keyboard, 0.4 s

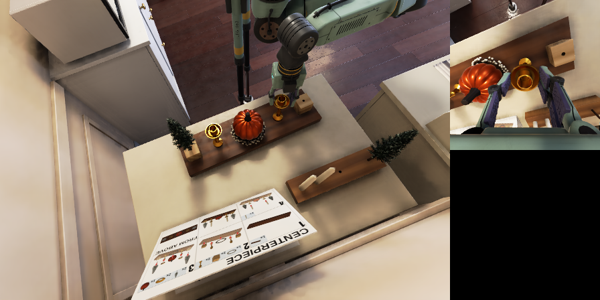R 120 609 411, 0 100 1, 100 0 3, 52. Base. Camera 754, -11 93 36, 99 12 0

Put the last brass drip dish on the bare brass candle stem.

> f3 z15
